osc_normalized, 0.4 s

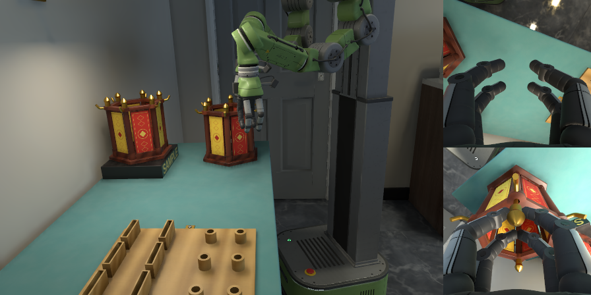R 396 84 237, 12 -13 -98, 73 69 -1, 12, tips 18 -15 146, 18 13 146, -18 5 146, -18 -5 146. L 438 322 193, 0 0 -100, -2 100 0, 32, tips 18 24 146, 18 -24 146, -18 -25 147, -18 24 147. Base. Camera 681 1294 455, -14 -94 -31, -98 17 -6

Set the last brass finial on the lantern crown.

[-0.004, 0.006, -0.085, 0.000, 0.000, 0.000, 1.00, 0.000, 0.000, 0.000, 0.000, 0.000, 0.000, 0.000, 0.000, 0.000, 0.000, 0.000, 0.000, 0.000, 0.000, 0.000, 0.000, 0.000, 0.000, 0.49, 0.000, 0.000, 0.000, 0.000, 0.000, 0.000, 0.000, 0.000, 0.000, 0.000, 0.000, 0.000, 0.000, 0.000, 0.000]
